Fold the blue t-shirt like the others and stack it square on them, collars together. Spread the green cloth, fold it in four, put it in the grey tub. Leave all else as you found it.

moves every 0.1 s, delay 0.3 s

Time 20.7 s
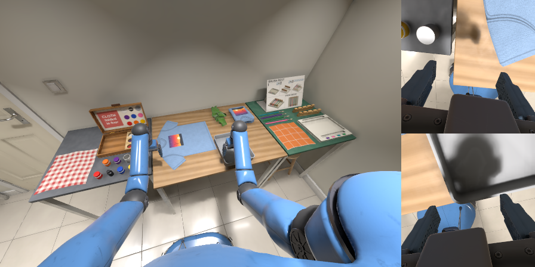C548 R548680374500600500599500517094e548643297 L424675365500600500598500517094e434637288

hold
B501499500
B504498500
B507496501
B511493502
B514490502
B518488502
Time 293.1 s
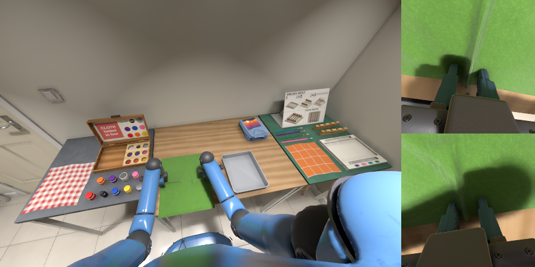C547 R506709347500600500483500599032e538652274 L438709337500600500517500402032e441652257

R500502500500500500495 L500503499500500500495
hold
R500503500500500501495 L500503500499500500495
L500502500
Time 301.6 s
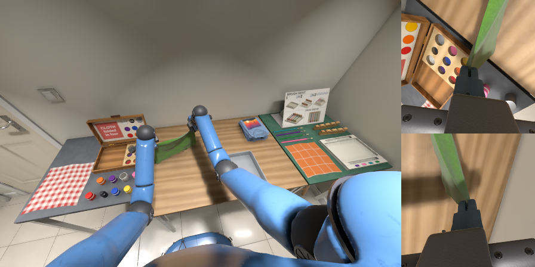C548 R484660407477591535451458576002e524627314 L424660371477591535549542424002e440643279

R514507480500499500500 L515507477
R514507480500499500500 L516507476500498500500
R515507479500498500500 L517507476
R515507478 L517507476500499500500
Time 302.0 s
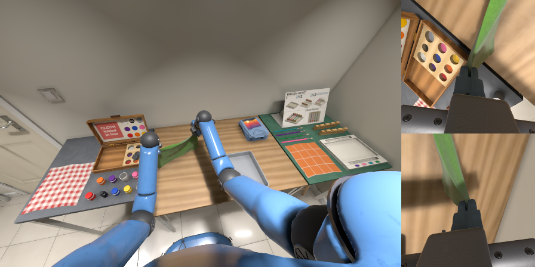C548 R489663400476591535449458575002e528634308 L430663363477591535550542425002e442647272

R514508478500499500500 L516508476500499499500
R514509479 L515509477500498499500
R513512481500499500500 L513511480500499500500
R512515482 L512514482
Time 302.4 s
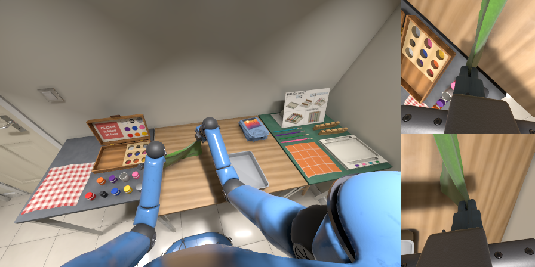C548 R495667390475590535448457574002e533641299 L437667352476591535552542426002e444651262

R512518483 L512517483
R511519484 L512520483
R511521484501500500500 L511521484501500501500
R511521484 L510521485
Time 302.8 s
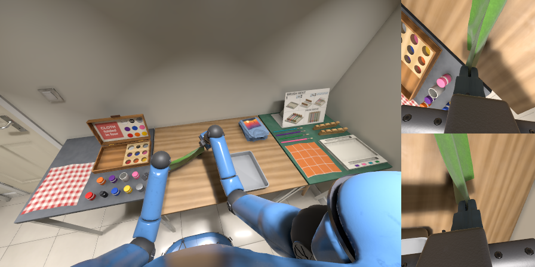C548 R501672382475590534447457573002e537647290 L443672343476591535553542426002e445653252

R510520485 L510521485
R510519485 L510520485
R510519485 L510519486501500500500
R510519486501500501500 L510518486
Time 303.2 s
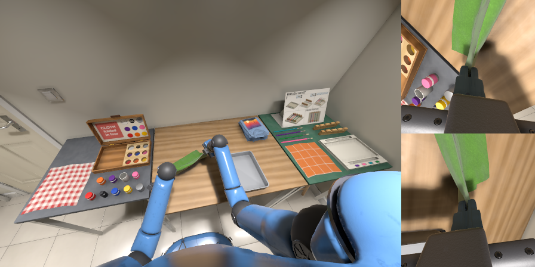C548 R506681375475590535447457573002e540651280 L448681336475590535552543427002e444655243

R509518486 L509517485
R509517486 L509517485
R510517486 L510518486
R510518486 L510518487
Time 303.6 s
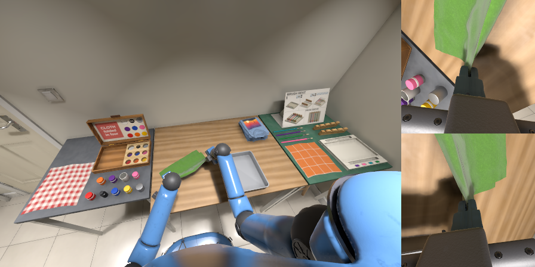C548 R510690368474590536448456573002e543653271 L453690330474590536552544427002e442655235

R509517487 L509517487
R508516488501500500500 L508516487501500500500
R508515488 L508514488
R507512490 L507512490
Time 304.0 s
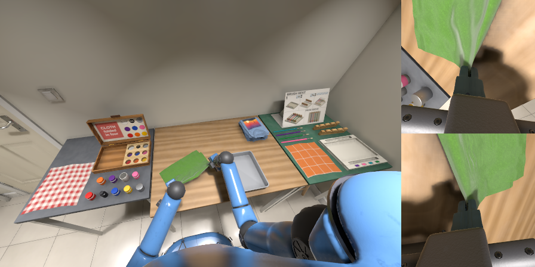C548 R514698362474590536448456573002e546654263 L457698324474590536552544427002e439655230

R504509494 L504509493
R502506496 L502505497
L501502499
hold
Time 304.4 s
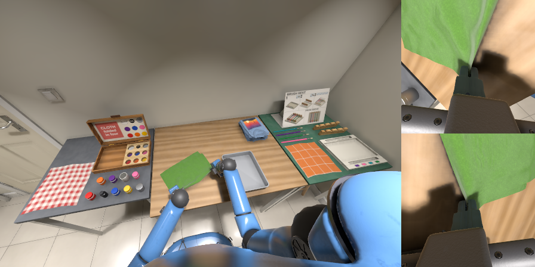C548 R518704357474589537448455572002e547655257 L460704318474589537552545428002e437654227

hold
R500499500500500501510 L500500500500500501510
R500500500500500501509 L500500500500500501509
hold
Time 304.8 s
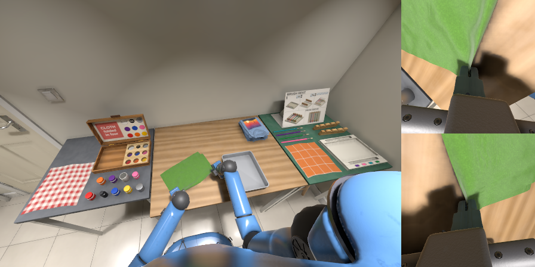C548 R518706356474589537448455572002e547655255 L461706317475589537552545428002e437654226

hold
hold
hold
R500499500500500500509 L500500500500500500509
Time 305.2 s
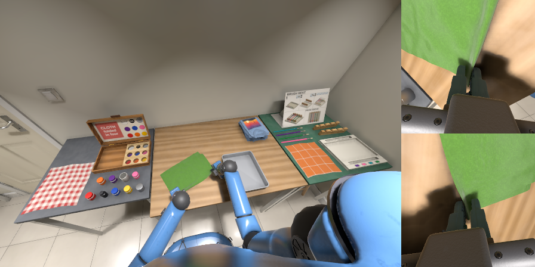C548 R518706356473589537448455572011e547655256 L461706317474589537552545427011e437654226

hold
hold
hold
hold
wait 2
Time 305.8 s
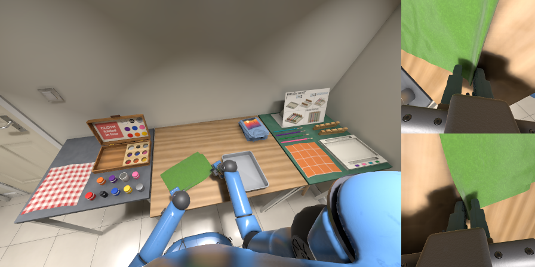C548 R518706356473589537448455572014e547655256 L461706317474589537552545427020e437654226

hold
R501499499 L501498499
R502495497 L501495497
R503490495 L502492495
R504486495 L503488495
R504486495500500500497 L504486494500500500497
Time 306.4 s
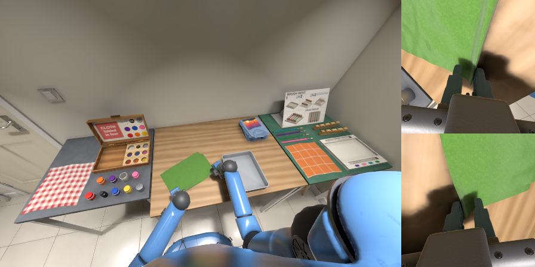C548 R519705356473589536448455572020e547655255 L461705317474589537552545427020e437654226

R503490496 L504488497500503500497
R501495498500500500494 L504490501501507500500
R499499501 L504491508501511500500
R497500502500500499497 L504492515501515500500
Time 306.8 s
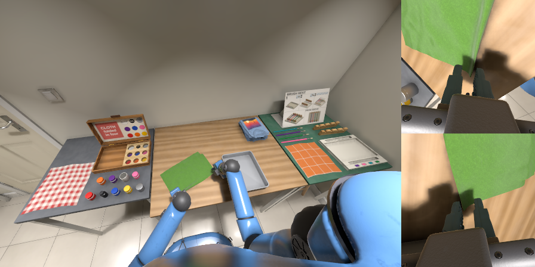C548 R520700354473589537448454572020e547655254 L462700315474589537551545427020e436654226

R496501504 L503492521502516499500
R496501505 L503492525502516499497
R495501505 L504493530501516500500
R495501506500500500497 L504493533501517500500
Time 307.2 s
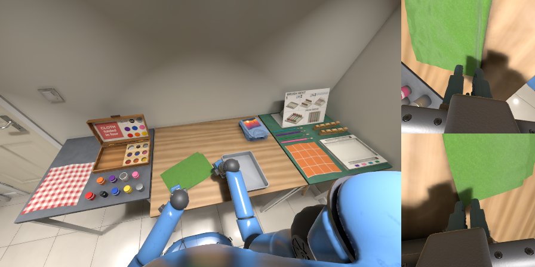C548 R519699354474589537448455572011e547655254 L464696320482589543537546420017e436654225

R494501507 L504493535502517500500
R494501506 L504494535502516500497
R495502505 L504495535502516500500
R495501506500500501493 L505496534502516500500
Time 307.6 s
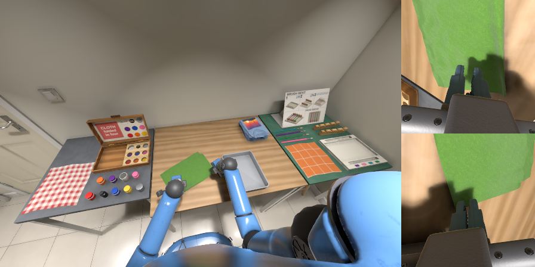C548 R517700357474589537448455572007e547655256 L466693333494588547516548414014e440655231

R495501505 L506497532501516500500
R497502504 L508498531501517500500
R497503503 L512500530502517500500
R497503503 L516501529502517500497
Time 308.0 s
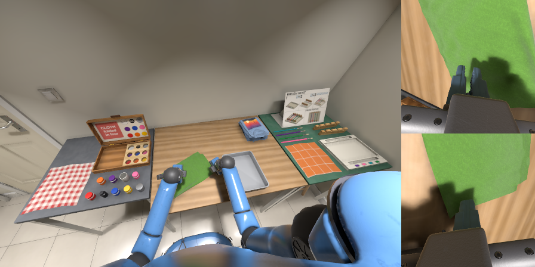C548 R515700359473589537448454572000e546655259 L468691349506587550494550414011e444655242

R498503503 L522502530502517499500
R498503503 L526504532502517499500
R498504503 L528506532502517500496
R498504502 L530506531502517500500
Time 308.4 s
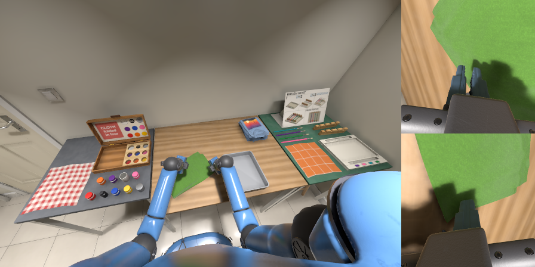C548 R514702361473589537448455573000e546655261 L474692362519585548472552419011e446653255

R498503501 L530507529501517500500
R499502501 L529507526501517500495
L527508522502517499500
R500500500 L523508517502516499500
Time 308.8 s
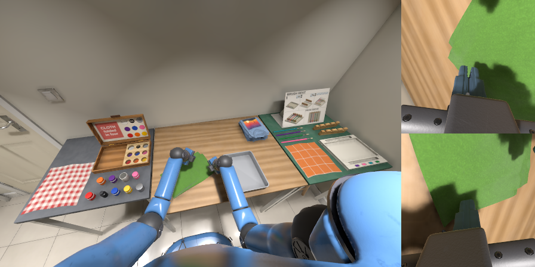C548 R513704362473589537448455572000e546654262 L487695376532584544453554431005e450647271

R500500500 L518508513501513500500
L514508509501509500500
L511509507501506500500
L510509506500505500500
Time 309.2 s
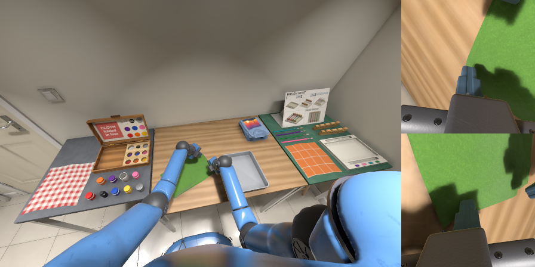C548 R512704362473589537448455572000e545654262 L498698386542583536437556445000e454638286

L508509505500504500500
L505508503501503500500
L503506501
hold
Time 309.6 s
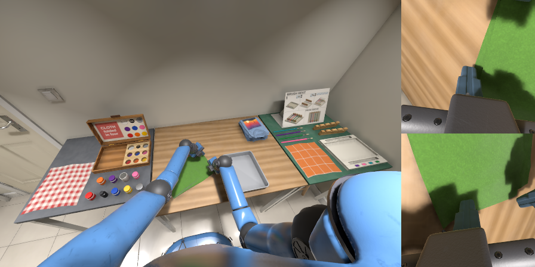C548 R512704362473589537448455572000e545654263 L503702389546583532432556452000e457629296

L501501500
hold
hold
hold
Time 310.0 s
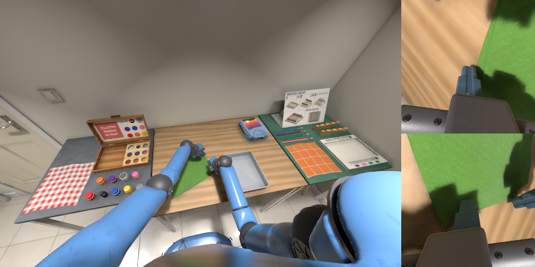C548 R512704362473589537448455572000e545654262 L504705389546583532432556454000e458625299

R500501501 L499501499500501500500
R500502501500500499500 L497502499
R500503502 L497502499
R500504503 L497503499499501500500
R500504502500499500500 L498505499
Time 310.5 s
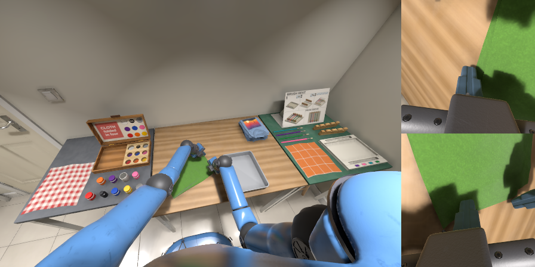C548 R512704362473589537448455572000e545654263 L504705389547583532431556454000e458625300

R500504500 L499504500
R501503500 L500505499
R500502500 L500504500
R500501500 L500503500
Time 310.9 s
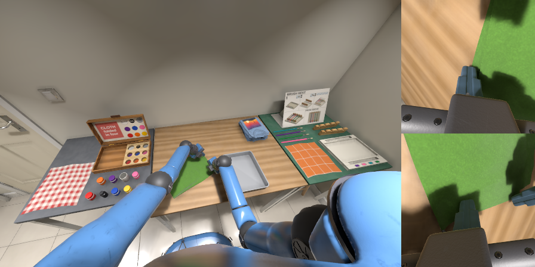C548 R513706363474589536447455572000e545654264 L503707389547583530431556455000e458623302

R500501500
L499502499
hold
R500500500
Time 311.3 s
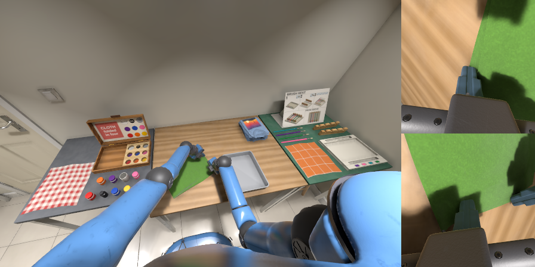C548 R513707363473589536447455572000e545654264 L503708389547583531431556455000e459620304

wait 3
R499501500
hold
R500501501
R500501501
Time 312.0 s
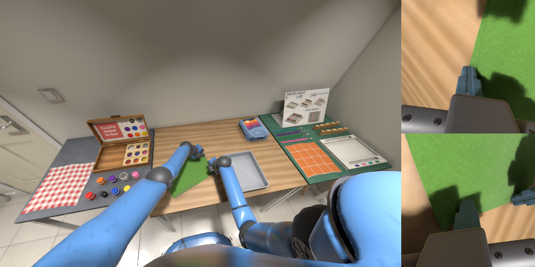C547 R513708363473589536447455572000e545654264 L503708389547583531431556455000e459620304

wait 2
R500501500
R501502500500501500500
R502502499
R502502498500501500500
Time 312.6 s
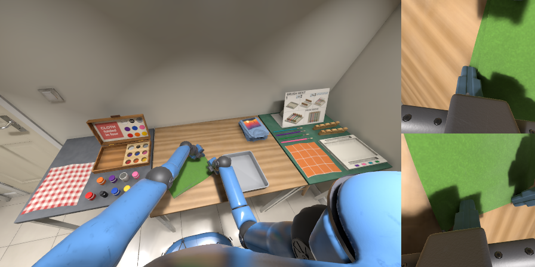C547 R512708363473589536447455572000e545654264 L503708389547583531431556455000e459620304

R502502497
R503503497499501500500
R503503497
R503504496499501499500
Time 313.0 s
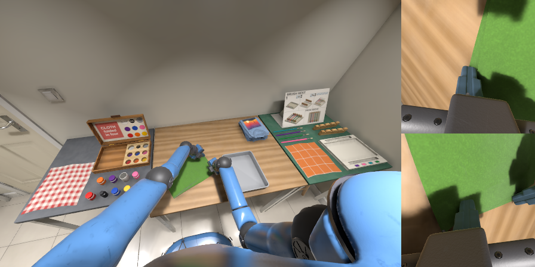C547 R513708363474589537448454572000e545654263 L503708389547583531431556455000e459620304

R503504496
R503504496499501500500
R503504496499502500500
R503505496
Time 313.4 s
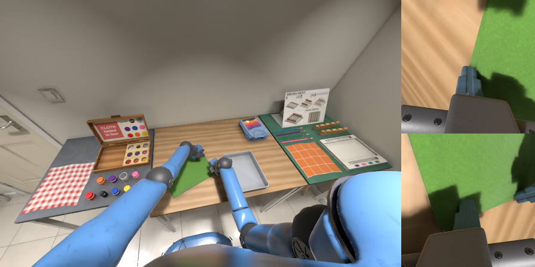C547 R514708362475589538449455573000e546654262 L503708389547583531431556455000e459620304

R503505496499501500500
R504505495499501500500
R504506495499501499500
R504506495
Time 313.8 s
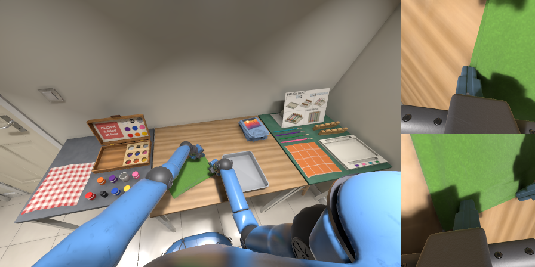C547 R515708361475589538450454574000e546655261 L503708389547583531431556455000e459620305

R504506495498501499500
R504506495498502500500
R504506495
hold
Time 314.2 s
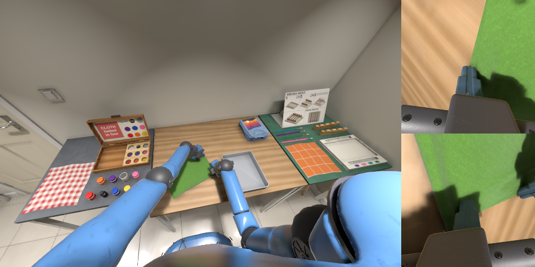C547 R516708360475589539451454574000e546655259 L503708389547583531431556455000e459620305

hold
R502506497
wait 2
R502506497
R502506496
R503506495
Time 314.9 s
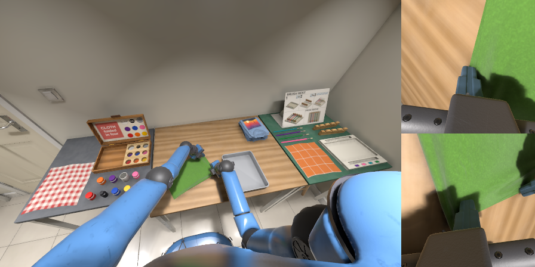C547 R517708360476588540453453575000e547655258 L503708389547583531431556455000e459620305

R504506495
R504506494
hold
R503505495 L500502500
R503503496498500499510 L500501500500500501510
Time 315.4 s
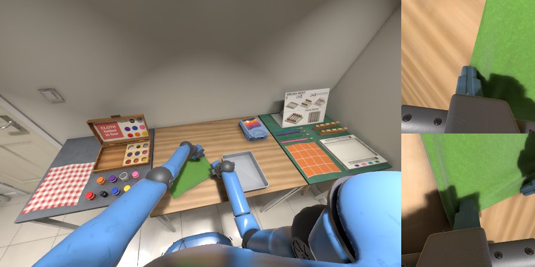C547 R517708359476588540453453575000e547655257 L503708389547583531431556455000e459620305

R502499497498500499507 L500498500500500500507
R501493498 L500493500
R500488500 L499490499
R500485500500501500506 L499487499500500501500
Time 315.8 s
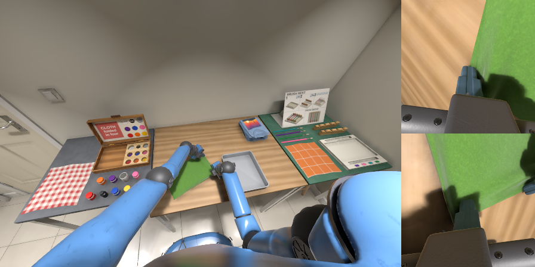C547 R518708358476589539452454575000e547655256 L503708389547583531430556455000e459620304

R500487499498505500500 L499488499499500502500
R499490498497510501510 L498490499498500503510
R498492496496513501500 L495490498497500504500
R497493494494516501505 L492491497497500505515
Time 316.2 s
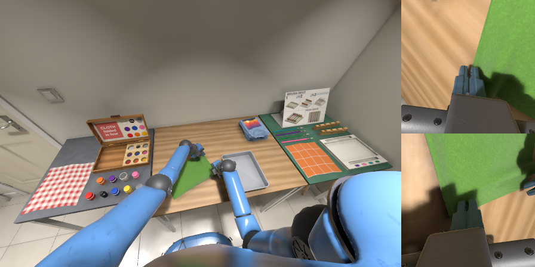C548 R518704357477589538453455576004e547655256 L503704389547583530430556455004e457626299

R496493492494517502500 L488491496497500505500
R494493489494517502505 L485491494496500505505
R492494487494517501500 L483492493496500505500
R491495487494518501504 L482492493497500505504
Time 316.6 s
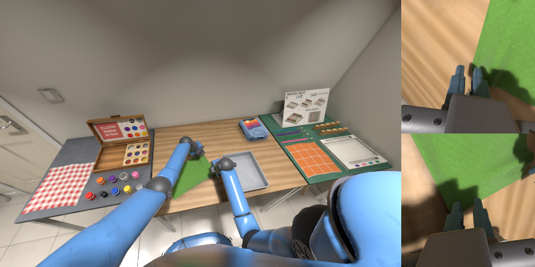C548 R517700355483592536469460586019e546655257 L501700388542587527427550453019e457627297

R491496487494518501500 L482493492497500505500
R490496487494517501505 L482494492496500505505
R489496488494517502500 L482495492496500505500
R489497489494517502505 L483496492497500506505
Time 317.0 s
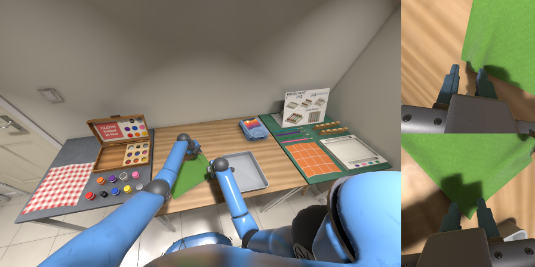C548 R514697350490594532495468594028e546655257 L493696386535591523424541450028e455630295

R489499491494517501500 L484498492497500506500
R488500492494517501503 L485499492496500505503
R488500493494517502500 L486500492496500505500
R487500493494516502504 L487501491496500506504
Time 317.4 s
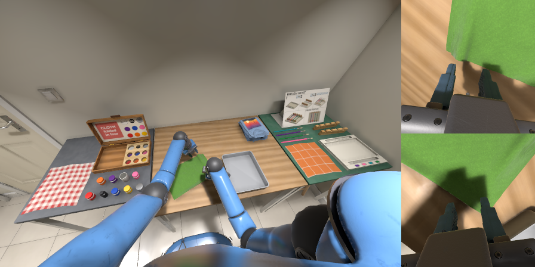C548 R509696345495597525521476595038e545655259 L485694382527595518421533448038e454632293

R486500493494516501500 L488501490496500507500
R485500494494516501503 L488500490496500506503
R485500494494516502500 L488500489496500506500
R484500494494517502504 L487501488496500506503
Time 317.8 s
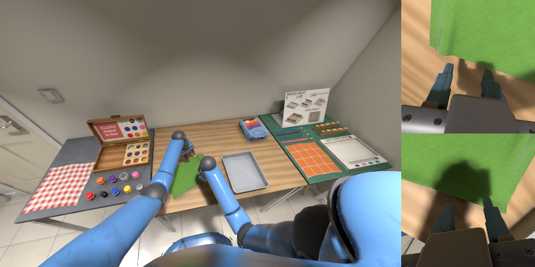C548 R504696341498599517545485588045e542654262 L479694378519597512419523447045e453633293

R482500494494517501500 L488502488496500506500
R482500494494516501503 L488502488496500506504
R484500495495514502500 L490501489496500506500
R486499497496512501503 L492501491497500505503
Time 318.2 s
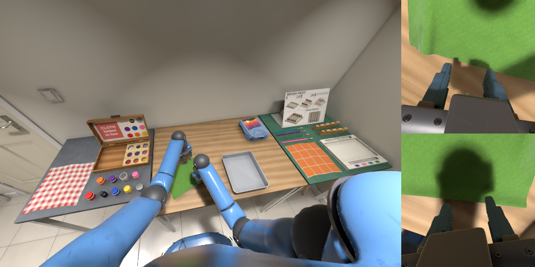C548 R497696339500600508566494575052e539653267 L473694374510599507417512446051e452634291

R489499498497509501500 L494501493498500503500
R493500499498505501500 L496501495498500502500
R498501499499502500500
R500500499
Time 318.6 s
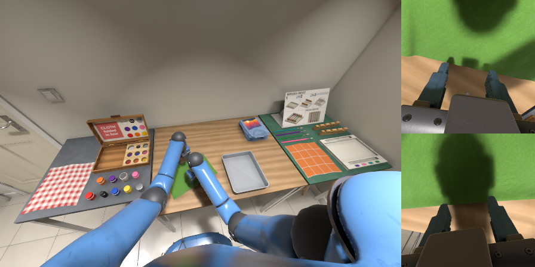C548 R490696337499600501581500558058e535652272 L469695369501600501416502445058e453635290

hold
hold
R500502501 L501502500
R500504502500501500500 L502506501500501500500
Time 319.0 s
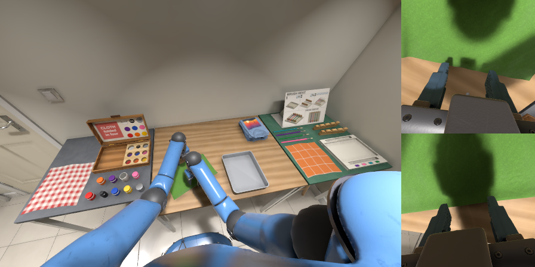C548 R488696336499600499584502554058e534652273 L468695368499600500416499445058e452635290

R501508503500502500500 L504510502501502500500
R502512504501502500500 L506513503501502500500
R502513504501502499500 L505514502500502500500
R501512503 L504514502500502500500
R500512501500501500500 L502513501
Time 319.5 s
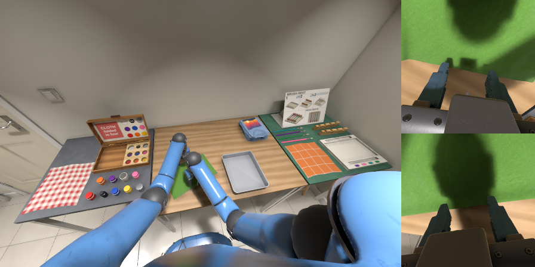C548 R488698337499600499585502553058e534652273 L469697368499600500416500446058e453635290

R500512500 L500512500
R500510499 L500511500
R500509500 L500509500
R500507500 L500506500
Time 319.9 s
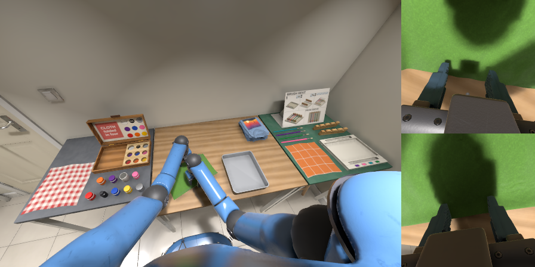C548 R489704338499600500586501551058e534652273 L471704369499600500414499449058e454633292

R500504500 L500503500
L500501500
hold
hold
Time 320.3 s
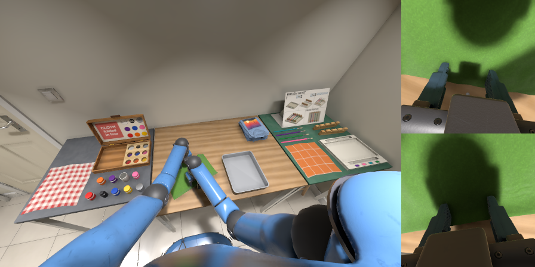C548 R489708338499600500586501551058e534652273 L470708369499600500414500449058e454633293

L500500500
R500501500 L500502500
R500502500 L500502500
L500502500
R500501500 L500502499
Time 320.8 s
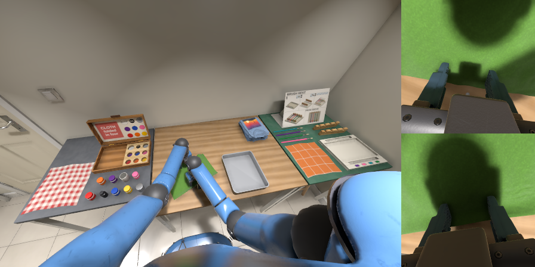C548 R489708338499600500586501551058e534652273 L471709369499600500414500449058e454633293

L500502499
R500501500
R500502500 L500503499
R500502500500500500493 L500503499500500500493
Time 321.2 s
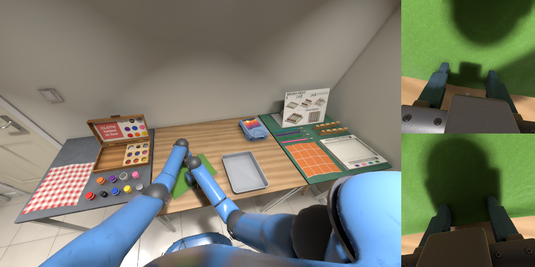C548 R489709339499600500586501551058e534652273 L471709369500600501414500449058e454632293

L500504499
hold
R500503500500500500504
L500503499
hold
